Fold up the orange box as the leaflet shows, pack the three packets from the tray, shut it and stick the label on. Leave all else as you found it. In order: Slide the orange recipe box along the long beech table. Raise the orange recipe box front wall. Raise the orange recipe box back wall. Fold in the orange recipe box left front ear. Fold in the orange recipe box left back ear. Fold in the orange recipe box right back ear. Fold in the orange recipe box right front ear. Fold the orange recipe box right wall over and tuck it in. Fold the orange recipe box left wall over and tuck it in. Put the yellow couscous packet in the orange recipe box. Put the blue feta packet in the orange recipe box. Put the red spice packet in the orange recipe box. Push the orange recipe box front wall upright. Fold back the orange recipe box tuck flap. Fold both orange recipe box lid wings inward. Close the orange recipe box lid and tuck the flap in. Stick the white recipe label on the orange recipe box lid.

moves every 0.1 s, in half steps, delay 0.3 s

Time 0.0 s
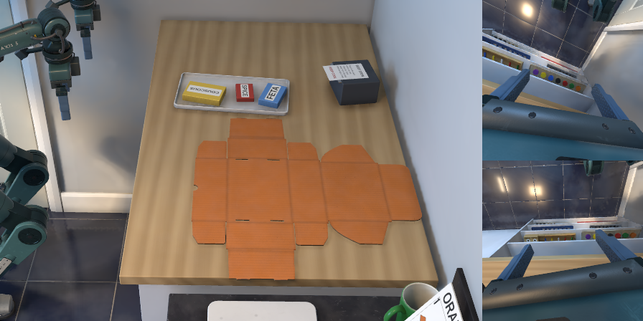C540 R402758611500600499480501598110e336717579 L401770696499600500481500598110e367726762

hold
R500496500 L500496500
R500482500e500482500 L500482500e500482500
R500466500e500464500 L500466500e500464500
R500452500e500454500 L500452500e500454500
R500446500e500452502 L500446500e500452498
R500448500e500452502 L500448500e500452498
R500452500e500454502 L500452500e500454498
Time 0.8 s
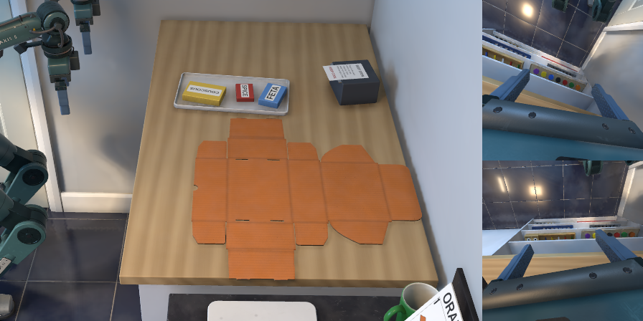C540 R402753611500600499480501598110e336713580 L401765696499600500481500598110e367722762

R500458500e500456500 L500458500e500458500
R500458500e500458500 L500458500e500458500
R500464500e500460498 L500464500e500460502
R500474500e499466496 L500476500e503466504
hold
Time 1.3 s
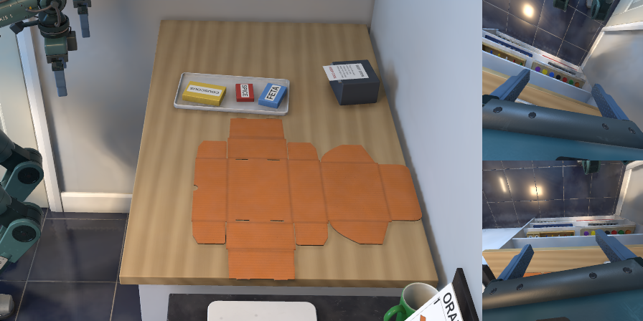C540 R403740611500600499480501598110e336701580 L401752696499600500481500598110e367710762

R500500500
L500500500
hold
hold
hold
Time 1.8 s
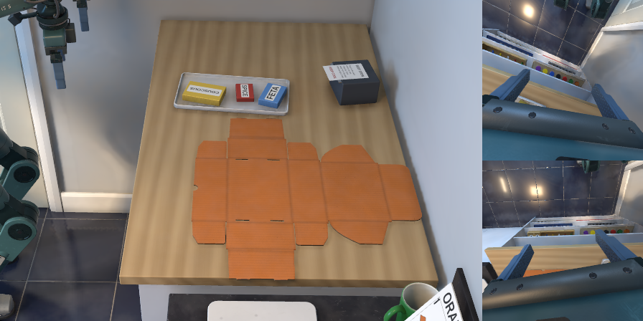C540 R402736611499600499480501598110e336694579 L401748696499600500481500598110e367704762

B501498500
B501495499
B502492498
B503489497
B504486497
B505483496
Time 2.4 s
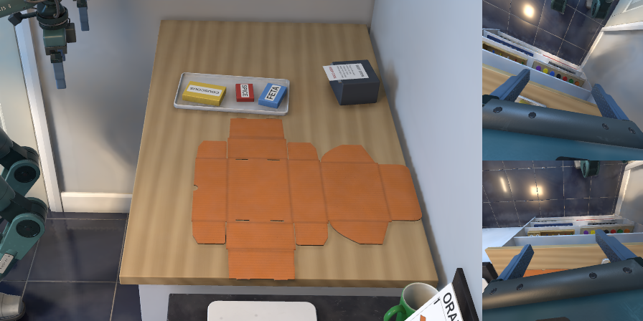C540 R403736611500600499480501598110e337694579 L401748695499600500481500598110e368704761

B506481496
B506479495
B507476495
B508474494
B509471493
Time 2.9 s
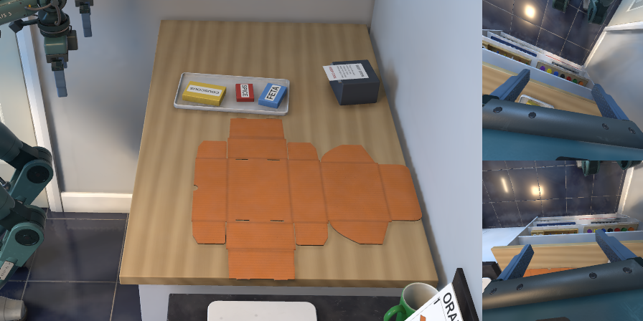C540 R405736603500600499481501598110e339694571 L404748688499600500482500598110e372704753

B509469493
B509467493
B509466492
B510464491
B511463491
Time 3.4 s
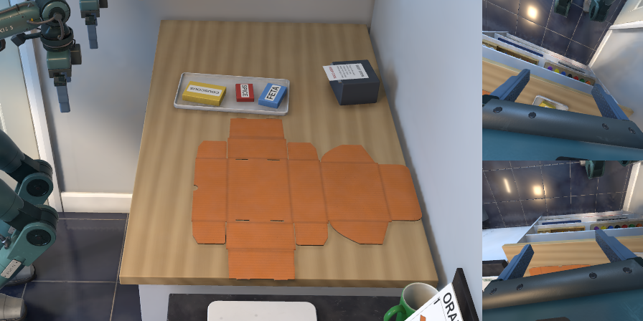C540 R410736586500600499484501599110e343694557 L412748671499600500485500599110e380704738

B511462491
B511461491
B512460491
B512459491
B512458491
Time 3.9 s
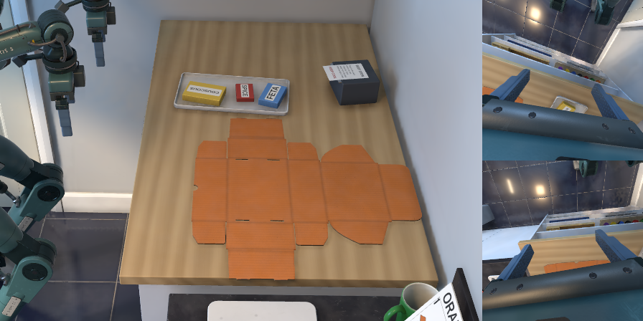C540 R416736565499600499487501599110e347694538 L420748650499600500488500599110e390704718

B512458491
B512459491
B511460490
B511460490
B511461491
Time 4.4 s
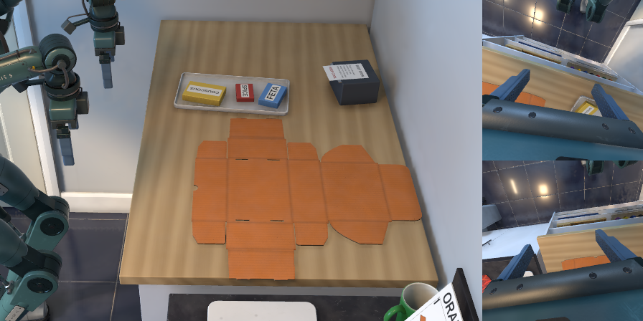C540 R421736541500600499490501599110e352694516 L428748626499600500491500600110e401704695

B511462492
B511463492
B511464492
B510465492
B509466492
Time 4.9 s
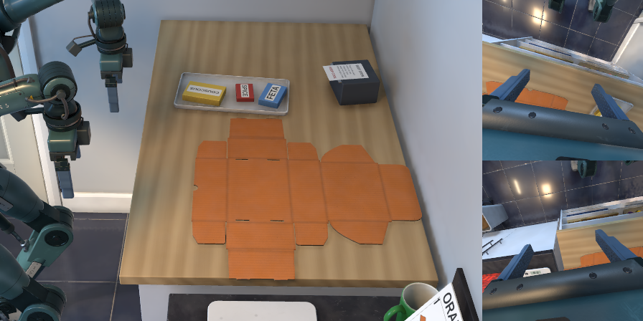C540 R426736517499600499493500600110e356694495 L436748602499600500494500600110e411704672

B509469492
B509471493
B508473494
B507475495
B506477495
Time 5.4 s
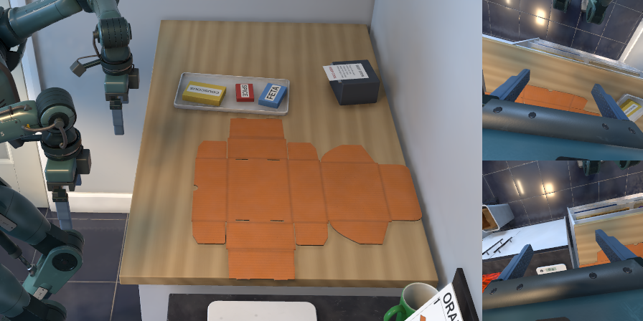C540 R429736497499600499496501600110e359694476 L441748581499600500497500600110e419704651

B506480495
B505483496
B504486497
B503489497
B503491498
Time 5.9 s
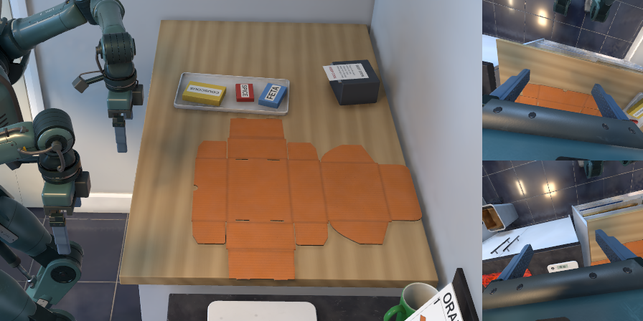C540 R431736482499600499498500600110e360694463 L445748566499600500499500600110e424704637

B502494499
hold
hold
hold
hold
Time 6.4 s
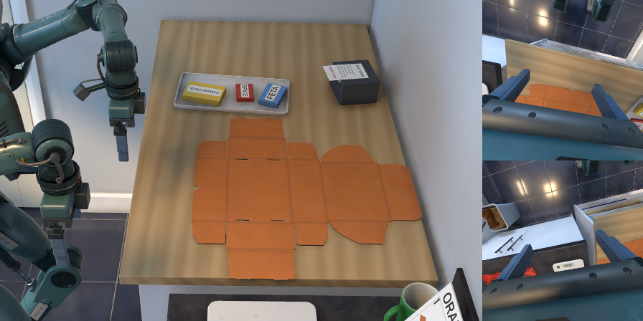C540 R432736476499600499499500600110e361694458 L447748560499600500500500600110e426704631

hold
hold
R502500500
R504504499503504495500
R508508498504506491500
R513510495508510488500
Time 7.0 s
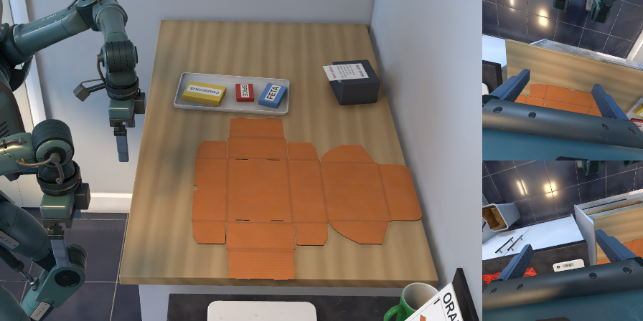C540 R432736476499600499499501600110e361694457 L447748560499600500500500600110e426704631

R518512497509512486500
R524514497513516481500
R528516499514518477500e484532481
R535518501517520474500e484538479
R540518506523520473500e485546476
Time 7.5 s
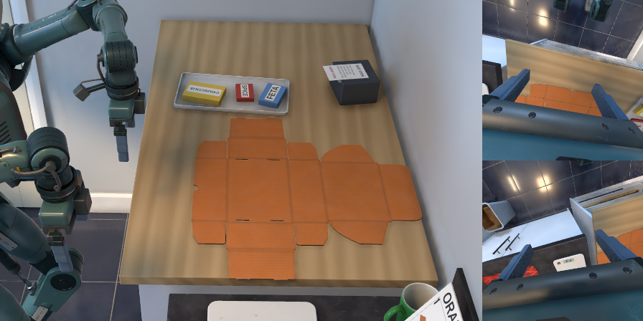C540 R435738475508600504506495600110e359698455 L447748560499600500500500600110e426704631

R545516511527522470500
R551512521530522468500
R557506530536522466500
R561498541542520465500
R566488554546518464500
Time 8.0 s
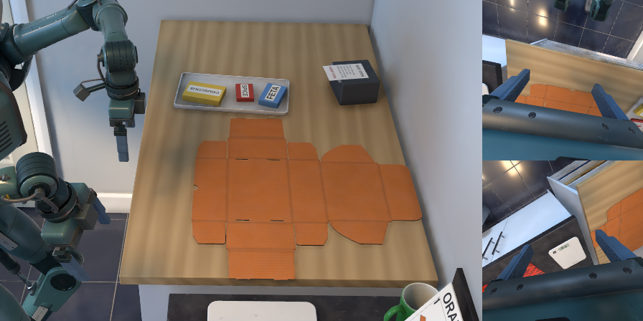C540 R443742476530594517519477596110e356709449 L447748560499600500500500600110e426704631

R567474568550516464500e524574487
R568460574549512460500e533578489
R567444572542506453500e538572497
R562432565526502446500e538558499
R549428553502498436500e535538501
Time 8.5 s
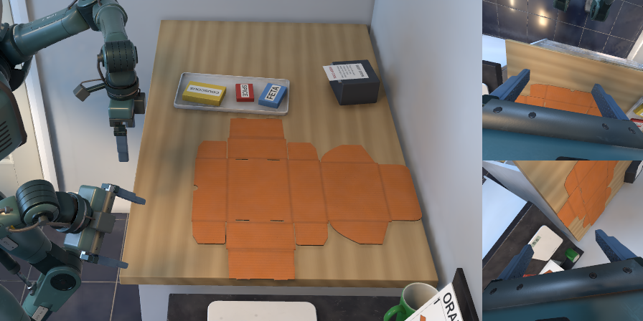C540 R461741488564565541521434572110e358729444 L447748560499600500500500600110e426704631

R536428540472494428500e525518503 Le498500500
R525436524444494421500e514504499
R514444509420498416500e504494499
R507452503405502413500e495488497
R499450506401502410500e496490499
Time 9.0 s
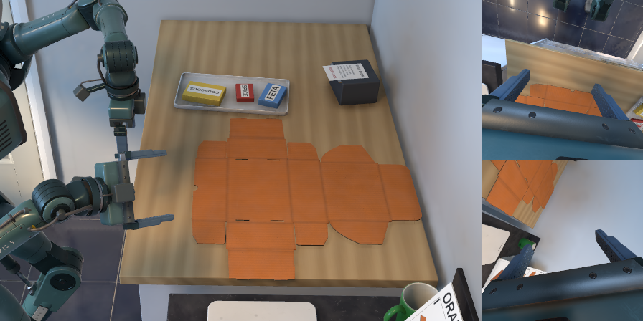C540 R475724504585521549482425564110e368742444 L447748560499600500500500600110e426703631

R490446520405500409500e500494498
R478448535408498406500e500494500 Le498500500
R465458550410494404500e502496500
R451476561408492404500e504498499
R443502570408490404500e504498499
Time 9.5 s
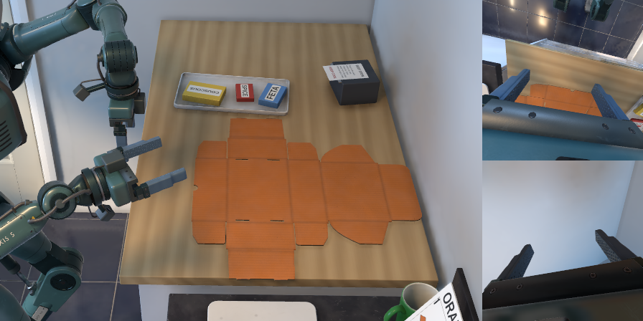C540 R476710507587488547456523587110e368741444 L447748560499600500500500600110e426703631

R435522572410486406500e502494500 Le500500500
R428542571412482405500e502496500
R426554568417476408500e508498500
R427564565420472414500e513494502 Le500500500
R434566558425470421500e517494503
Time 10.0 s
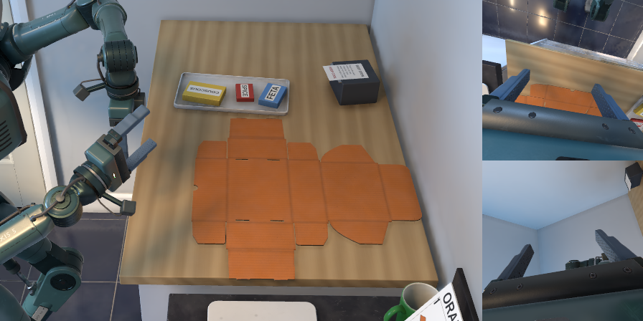C540 R463707523561471574510595530110e368739444 L447748560499600500500500600110e426703631

R440570547428468425500e522492506
R449580532429466428500e523488504 Le500500500
R460584516430466434500e522486506
R472586501431468440500e520484506
R485586485432468444500e517482505
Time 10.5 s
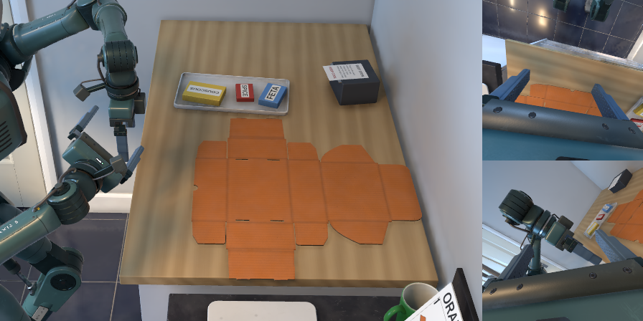C540 R445723539525501597576562480110e372738444 L447747560499600500500500600110e426703631

R494582471435470448500e515484505
R504576458435470452500e515484505
R510566447435472458500e513478506
R517554440438476463500e511476506
R522544435440480465500e507480505
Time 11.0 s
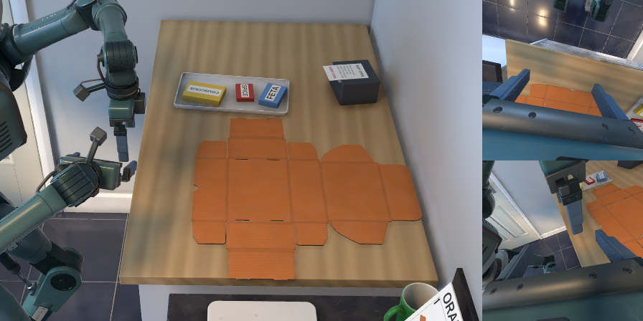C540 R438745538511550586599500488110e376734445 L447748560499600500500500600110e426703631

R524534434443482470500e507480505
R524524434446484476500
R524514434451486479500
R522506437455488480500
R521500441458490484500e503482504
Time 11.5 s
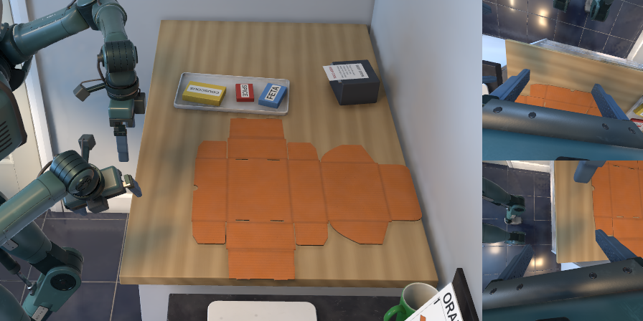C540 R442759522518584550593468519110e378729447 L447748560499600500500500600110e426703631

R519496449463494487500e503482504
R516492456469496490500e500486502
R511494461474496493500e500490502
R510492467478498494500
R508494476485498495500
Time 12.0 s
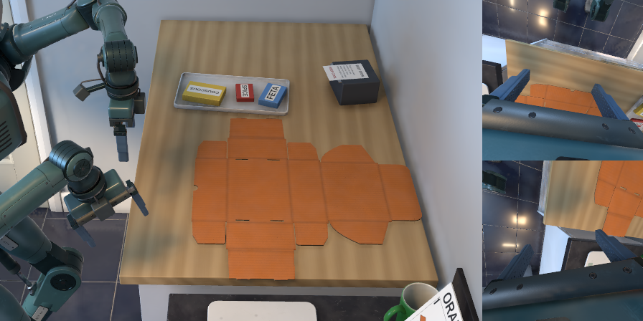C540 R448760506529594517584466542110e380725447 L447748560499600500500500600110e426703631

R505496485489498496500
hold
R500498498
hold
R500500500
